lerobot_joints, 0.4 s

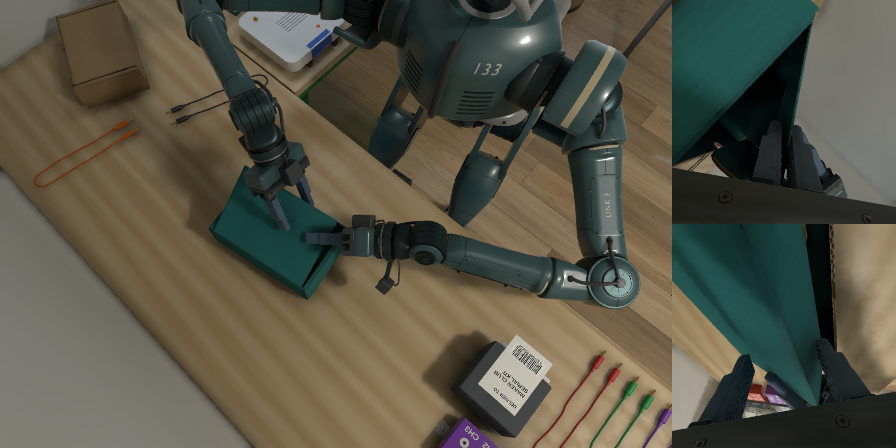R joints 104 53 -96 115 -79 58 -30, 462 -112 910, 26 49 -83, -96 7 -26, 60. L joints 68 38 -78 113 -125 21 -45, 482 -57 900, 40 -88 -27, 50 -4 87, 7. Torso joints 251. Base. Camera 701 158 1725, -30 -22 -93, -55 83 -2
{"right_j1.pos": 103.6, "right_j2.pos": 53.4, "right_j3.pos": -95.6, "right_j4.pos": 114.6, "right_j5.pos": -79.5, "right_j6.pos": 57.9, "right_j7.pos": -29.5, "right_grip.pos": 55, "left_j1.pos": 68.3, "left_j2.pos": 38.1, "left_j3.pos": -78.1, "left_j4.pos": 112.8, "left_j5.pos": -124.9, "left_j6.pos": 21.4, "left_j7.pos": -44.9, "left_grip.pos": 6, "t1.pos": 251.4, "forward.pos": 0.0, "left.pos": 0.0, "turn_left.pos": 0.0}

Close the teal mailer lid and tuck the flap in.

{"right_j1.pos": 102.4, "right_j2.pos": 57.2, "right_j3.pos": -98.2, "right_j4.pos": 124.2, "right_j5.pos": -96.7, "right_j6.pos": 51.2, "right_j7.pos": -21.7, "right_grip.pos": 54, "left_j1.pos": 58.7, "left_j2.pos": 37.9, "left_j3.pos": -74.1, "left_j4.pos": 114.2, "left_j5.pos": -139.4, "left_j6.pos": 17.6, "left_j7.pos": -46.8, "left_grip.pos": 0, "t1.pos": 251.5, "forward.pos": 0.1, "left.pos": 0.1, "turn_left.pos": 0.0}
